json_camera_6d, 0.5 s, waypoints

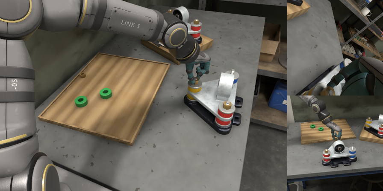R 156 -51 667, 6 73 68, 88 -35 31, 6, tips 9 25 105, 17 50 106, 6 37 58. Base. Camera 516, -6 -74 -67
{"arm": {"position": [0.156, -0.051, 0.667], "rotation": [-0.466, -0.580, 0.668, 0.883, -0.352, 0.310], "gripper": 0.006, "thumb": [0.009, 0.025, 0.105], "index": [0.017, 0.050, 0.106], "middle": [0.006, 0.037, 0.058]}, "base": [0.000, 0.000, 0.000]}

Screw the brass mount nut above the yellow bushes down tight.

{"arm": {"position": [0.155, -0.050, 0.668], "rotation": [-0.466, -0.580, 0.668, 0.883, -0.352, 0.310], "gripper": 0.013, "thumb": [0.015, 0.020, 0.105], "index": [0.013, 0.056, 0.106], "middle": [0.006, 0.037, 0.058]}, "base": [0.000, 0.000, 0.000]}
